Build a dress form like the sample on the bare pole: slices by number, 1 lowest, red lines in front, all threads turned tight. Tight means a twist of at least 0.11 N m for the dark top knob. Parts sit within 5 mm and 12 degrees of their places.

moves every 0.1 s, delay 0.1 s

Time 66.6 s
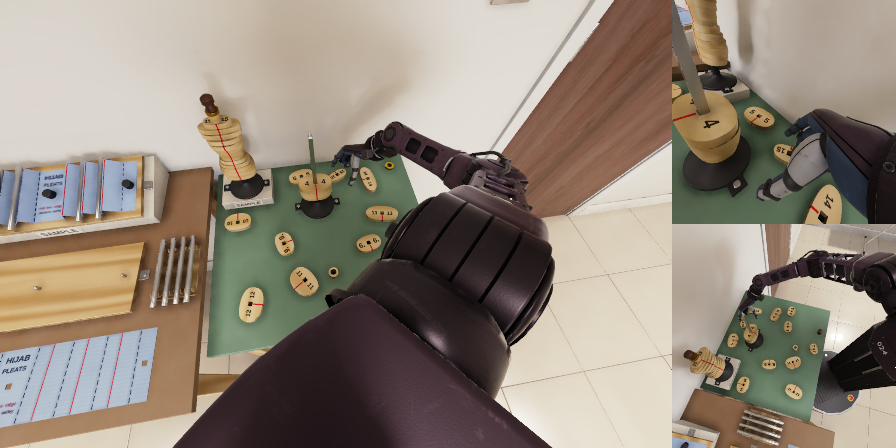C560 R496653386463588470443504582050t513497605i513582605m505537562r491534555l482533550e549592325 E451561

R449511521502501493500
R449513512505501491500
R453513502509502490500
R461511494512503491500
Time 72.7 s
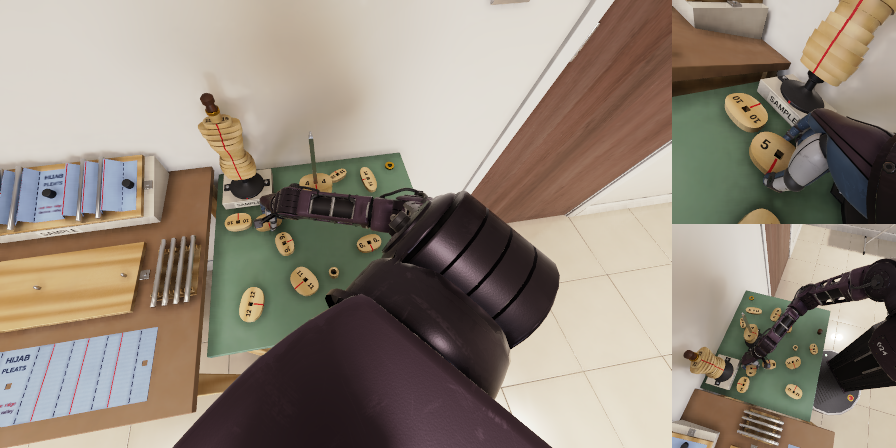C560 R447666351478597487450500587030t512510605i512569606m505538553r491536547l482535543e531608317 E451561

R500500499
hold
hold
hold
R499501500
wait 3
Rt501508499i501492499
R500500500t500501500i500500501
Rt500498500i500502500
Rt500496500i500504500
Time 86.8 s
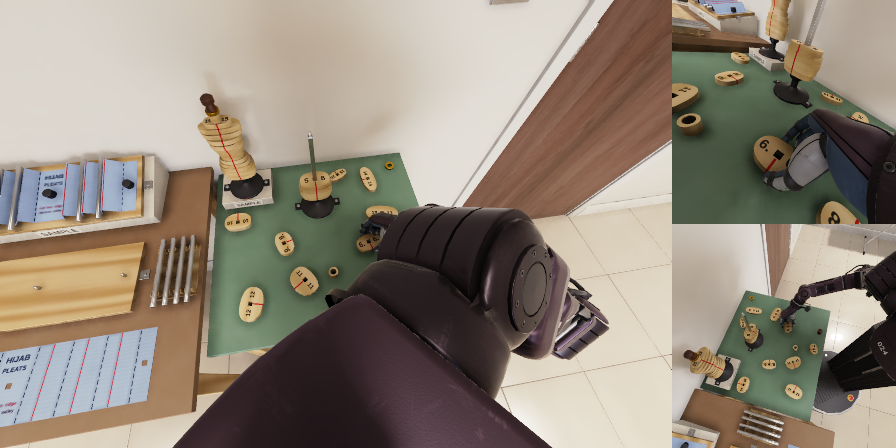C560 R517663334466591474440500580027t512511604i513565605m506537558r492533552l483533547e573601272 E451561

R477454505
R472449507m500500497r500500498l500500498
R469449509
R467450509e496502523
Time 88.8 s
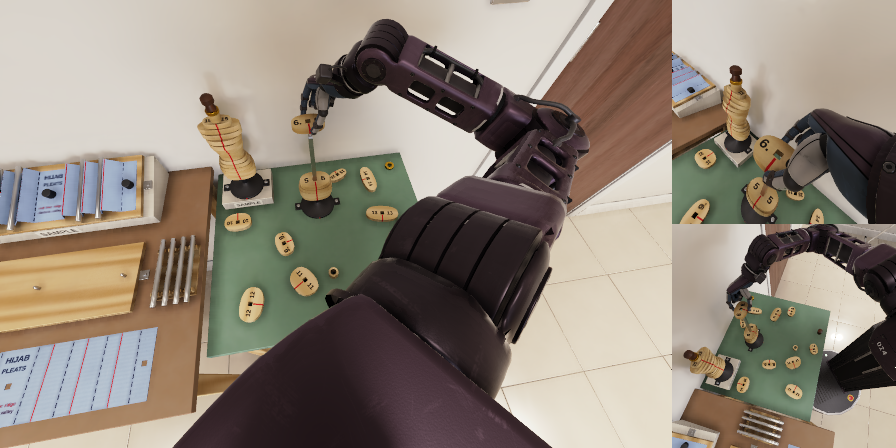C560 R481593367462591482458500591027t514511604i513565605m506537552r492535547l482535543e567571325 E451561

R499501500500501500500t500516498r499501500l500501500
hold
hold
hold
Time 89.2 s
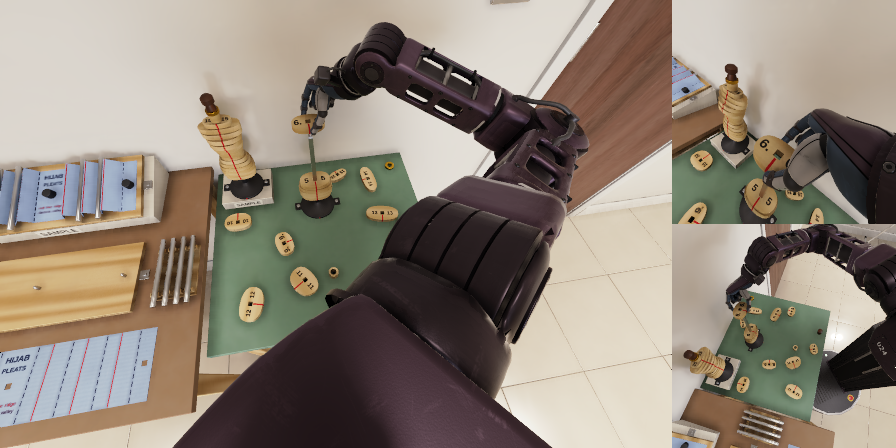C560 R481593367461591482459500591027t513511604i513565605m506537552r491536547l482535543e567571325 E451561

hold
hold
R499500498
hold
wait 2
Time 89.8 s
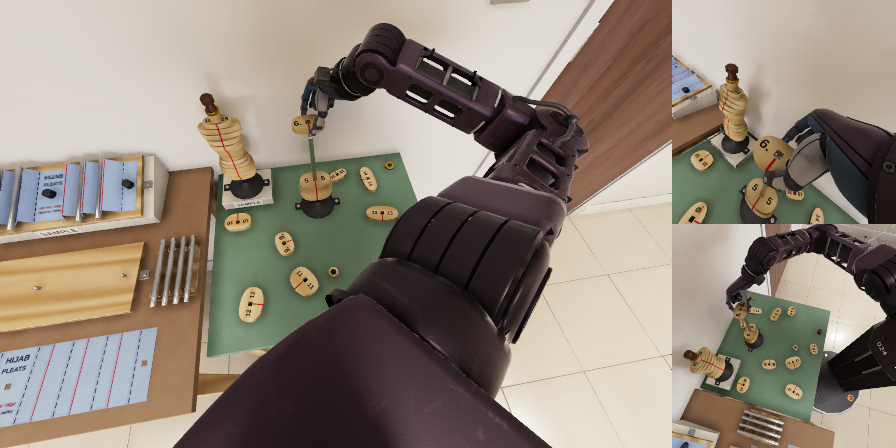C560 R481593367461591482458500591027t513511604i513565605m506537552r491536547l482535543e567571325 E451561

R499504499500502500500
R500508499500504500500
R500511498
R499511499
R499511499
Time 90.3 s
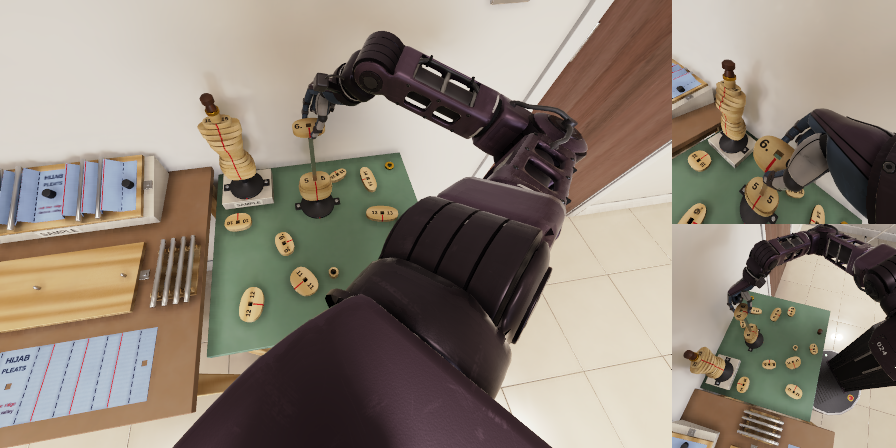C560 R481596367461590483462500592027t513511604i513565605m506537552r491536547l482535543e567573324 E451561

R499513500
R499516499
R499520499e501505496
R499531499
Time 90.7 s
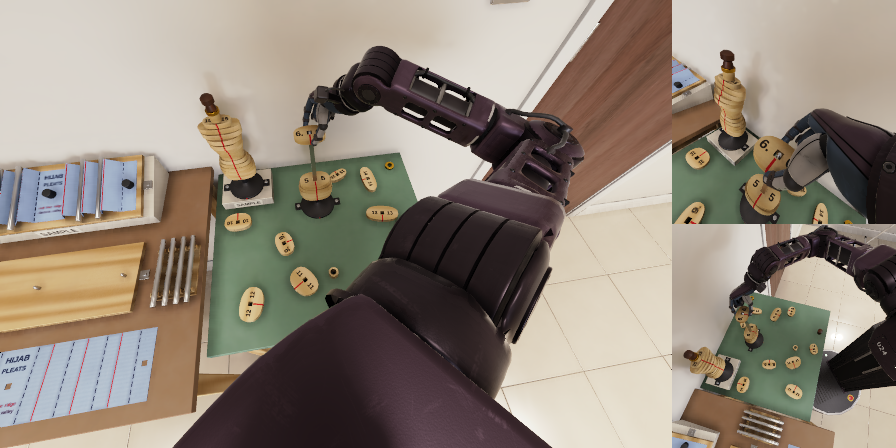C560 R481602367461590483462500592027t513511604i513565605m506537552r491536547l482535543e567575322 E451561

R499543499
R499550499
R499552499
R499551499
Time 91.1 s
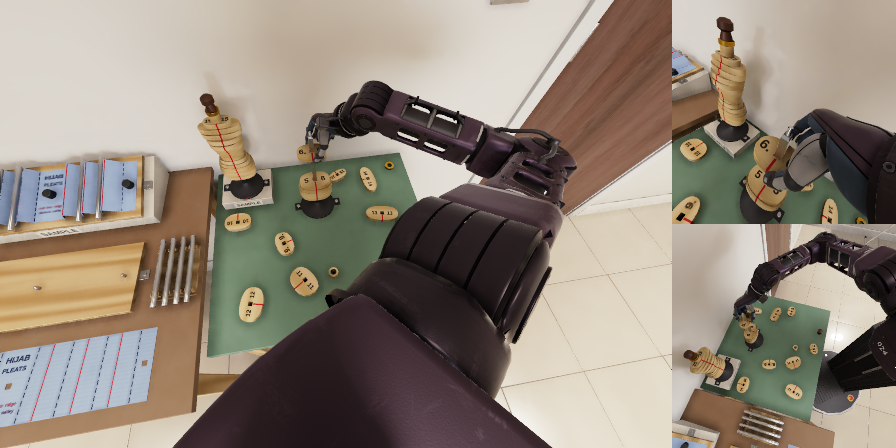C560 R481618367461590483462500592027t513511604i513565605m506537552r491536547l482535543e566582319 E451561

R499548499
R499536499
R499525499
R499512499
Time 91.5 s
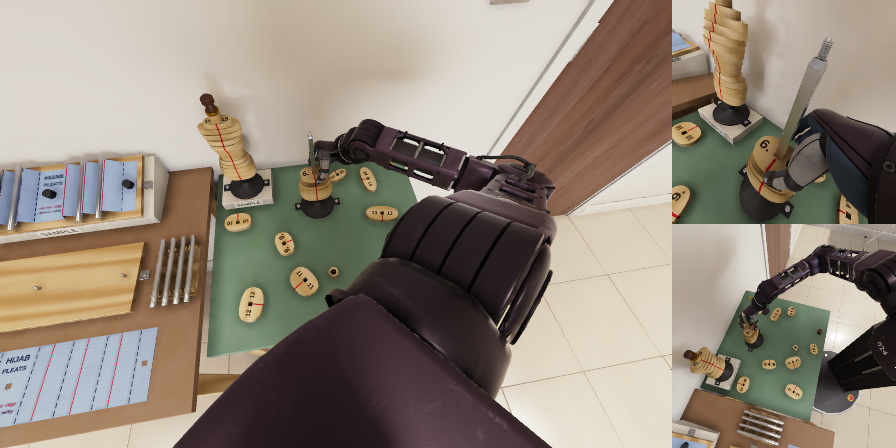C560 R481634367461590483462500592027t513511604i513565605m506537552r491536547l482535543e564589315 E451561

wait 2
R499500499t501512498i501488498
R499499499t500504500i500496500
Rt500499500i500501500
Rt500497500i500503500
Rt500495500i500505500
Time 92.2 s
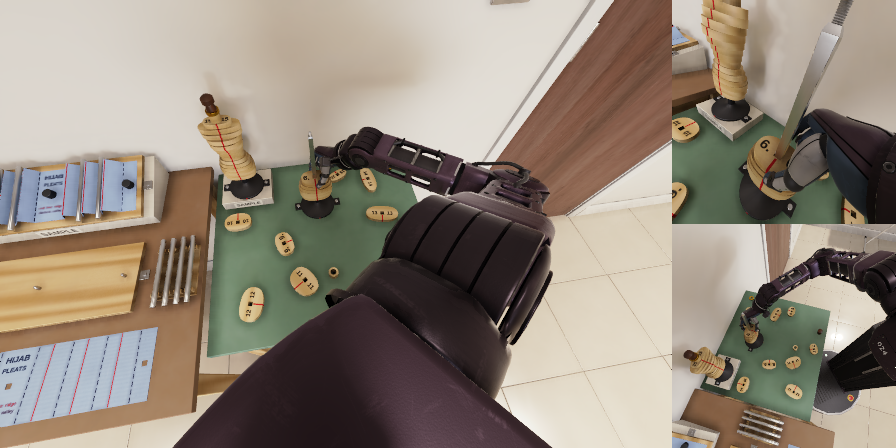C560 R481636367461590484462500592029t512510604i512566605m506537552r491536547l482535543e564590315 E451561

R500499500t500483500i500517500m500499504r500500503l501498502
R503494501500499500500i500518500m500498506r500499503l500499502
R509487503500497499500t500489499i500513499m500498506r500498506l500499504
R522479502501492499500m499500505r500500503l500499502
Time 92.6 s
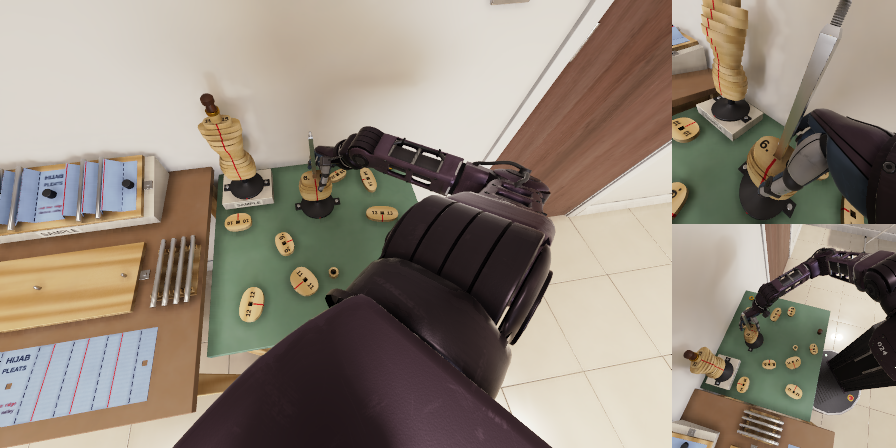C560 R482635367461590483461500592053t512494605i512584605m506536557r491535550l482534545e565587316 E451561

R532476499501485499500m499501504r500500503l501498503
R535479491500480500500r500500502l501499503
R531485483500477500500m500501502r500500502l501499502
R528493470500473500500
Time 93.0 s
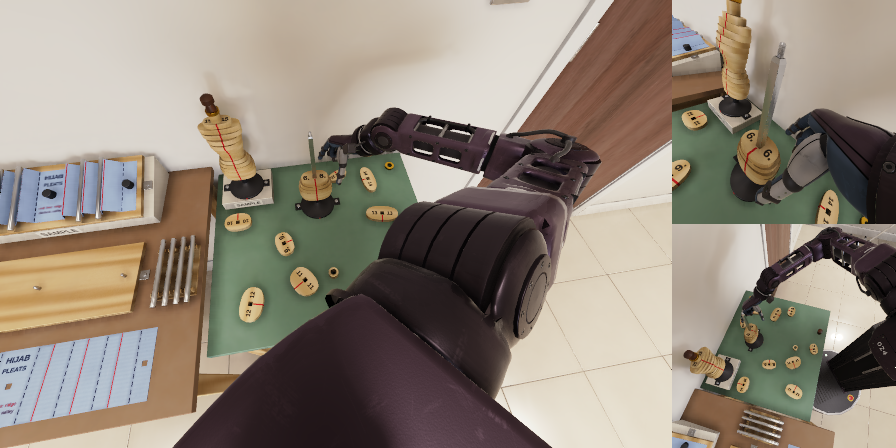C560 R494627365466591477444500583055t512493604i512585605m505536561r491534554l482533548e575571316 E451561

R526500458501470500500r500500501l500500501
R524508448501468500500e513522465
R520514443502468500500e509526464
R516521441503468500500
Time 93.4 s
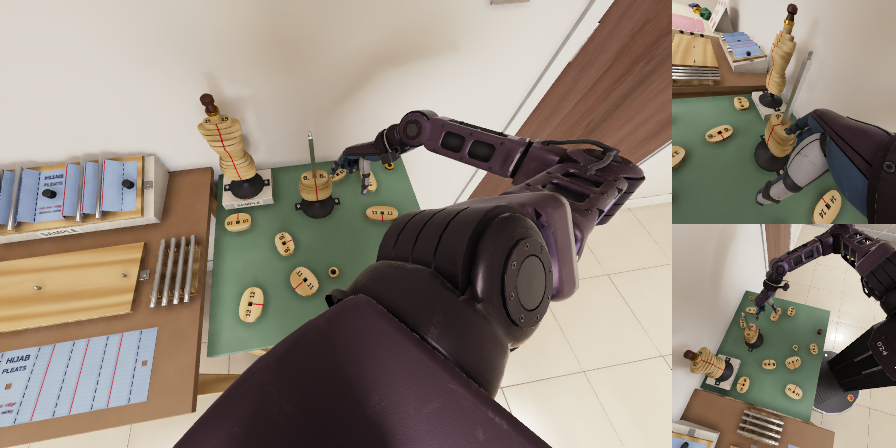C560 R503627352475591468420499560055t512493604i512585605m505537562r491534555l482532549e579574307 E451561

R513524441503469500500
R509528441504470500500
R505530441504470501500
R500532442504470500500
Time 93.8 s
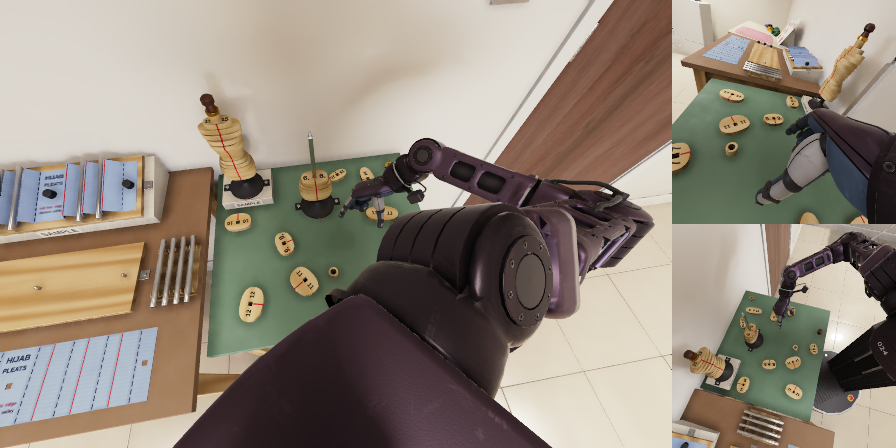C560 R510637328490593466402496519055t512493604i512585605m505537562r491534555l482533550e582581294 E451561

R495532444504470500500
R490532446504469499500
R486532447504469499500
R483530450504470499500e484516517
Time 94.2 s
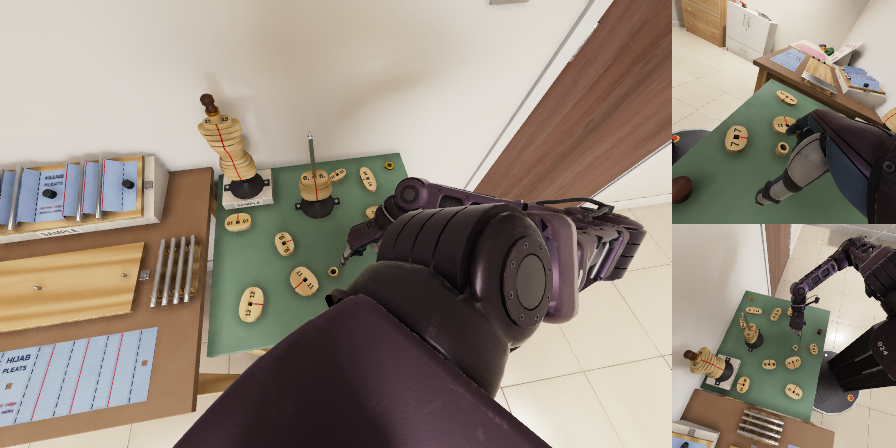C560 R508650307503595470402497479055t512493604i512585605m505537562r491534555l482533550e579586295 E451561

R482527455504473499500e481519515
R485520466503479499500
R488513478502486499500
R493506489501493500500
